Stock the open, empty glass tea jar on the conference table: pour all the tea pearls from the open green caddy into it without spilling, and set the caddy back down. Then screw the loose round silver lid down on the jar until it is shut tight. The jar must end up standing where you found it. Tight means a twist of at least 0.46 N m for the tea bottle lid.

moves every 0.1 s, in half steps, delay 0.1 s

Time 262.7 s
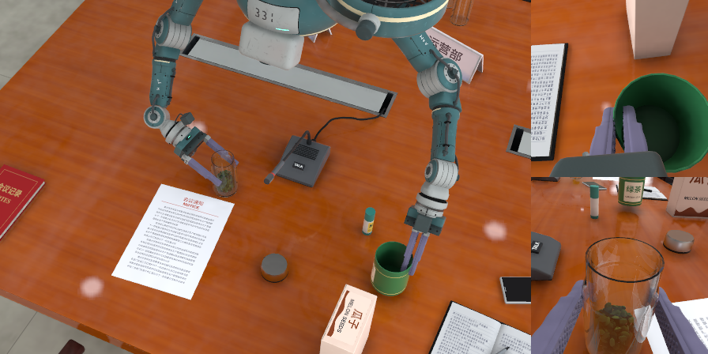C551 R471859541577536448444500417064e437798609 L575851462472575440411502545007e595783548

L509528500
L501518502
L500508500502500499500
hold
L501502502
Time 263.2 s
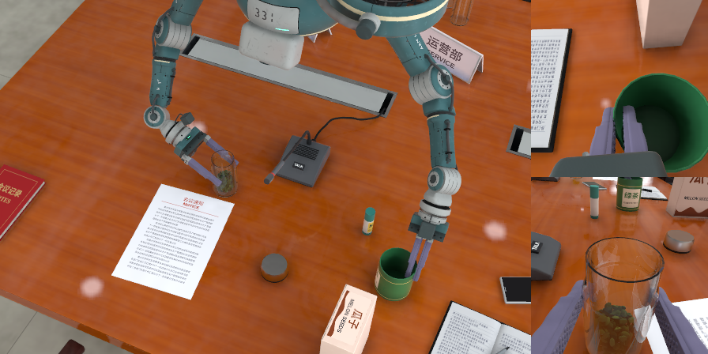C551 R471859541577536448444500417064e437798609 L578857461473576441409500541007e590786546

hold
hold
R500502500498500501516 L500502500500500500540
L500500500500500500540
L500500500500500500540
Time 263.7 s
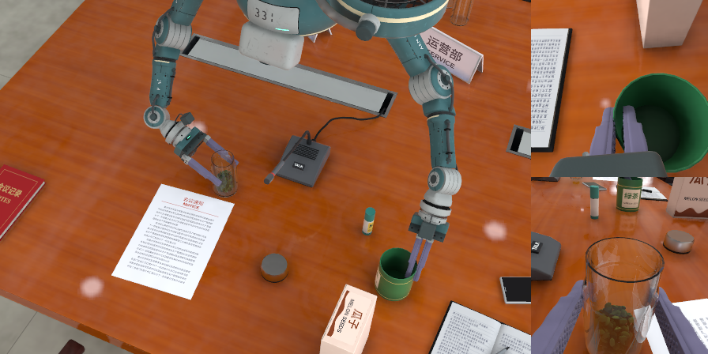C551 R471859541578535448444500417064e437798609 L578857461473576441409500541007e590786546

L500500500500500500540
L500500500500500500540
R502496499 L500498500500500500540
R502494499500500500500 L500488500500500500540
R502490499 L498478501500500500540
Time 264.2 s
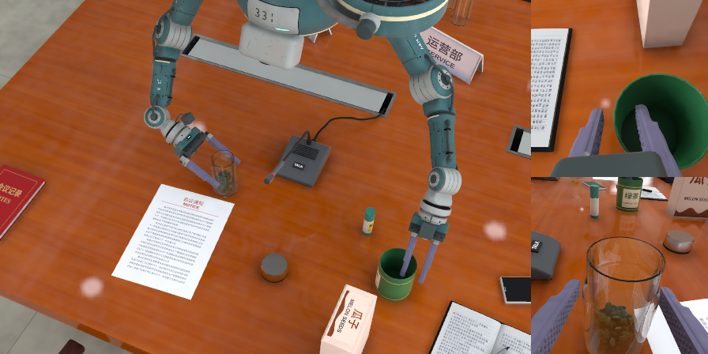C551 R472859541577535447444499417080e437798609 L578857461473576441409500541037e590786546

R504480498 L494462501499502498539
R504472498 L486452503501504497500
R504470498 L465454507504508498500
R503472496 L440462512505512497500
R503478496 L415478519508518493500
